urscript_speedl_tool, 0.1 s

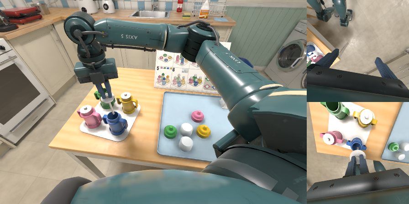R -167 295 332, 1 100 0, 97 -1 26, 11. L -429 153 -73, 0 100 0, -85 0 -53, 110. Base. Head -32 45. Camera 525, 0 71 71, 100 0 0

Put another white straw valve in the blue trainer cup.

speedl(in_tool([0.002, -0.010, 0.192, 0.00, 0.00, 0.00]), a=5) # right
rq_move(254) # right
speedl(in_tool([0.000, 0.000, 0.000, 0.00, 0.00, 0.00]), a=5) # left
rq_move(0) # left
set_base([0.000, 0.000, 0.00])
set_head([0.00, 0.00])
